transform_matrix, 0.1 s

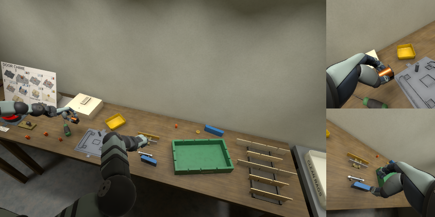R 537 -334 211, 7 4 -100, 89 -45 4, 35, tips 13 16 104, 20 64 105, 5 64 105, -8 34 56. L 637 132 151, 1 -47 -88, -100 0 -1, 18, tips 12 -23 104, 19 -53 105, 5 -55 105, -9 -36 47. Base. Camera 122 -534 972, 67 15 -72, 26 -96 5
right matrix: 0.452 0.890 0.065 0.537 0.890 -0.455 0.041 -0.334 0.066 0.039 -0.997 0.211; gripper: 0.035; thumb: 0.013 0.016 0.104; index: 0.020 0.064 0.105; middle: 0.005 0.064 0.105; ring: -0.008 0.034 0.056
left matrix: -0.009 -1.000 0.011 0.637 -0.881 0.003 -0.473 0.132 0.473 -0.013 -0.881 0.151; gripper: 0.018; thumb: 0.012 -0.023 0.104; index: 0.019 -0.053 0.105; middle: 0.005 -0.055 0.105; ring: -0.009 -0.036 0.047
base: 0.000 0.000 0.000

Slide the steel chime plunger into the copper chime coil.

right matrix: 0.348 0.937 0.021 0.545 0.936 -0.347 -0.058 -0.344 -0.047 0.040 -0.998 0.186; gripper: 0.036; thumb: 0.013 0.015 0.104
left matrix: -0.009 -1.000 0.010 0.637 -0.880 0.003 -0.475 0.133 0.475 -0.013 -0.880 0.151; gripper: 0.003; thumb: 0.016 -0.052 0.091; index: 0.018 -0.040 0.100; middle: 0.004 -0.040 0.098; ring: -0.009 -0.037 0.047
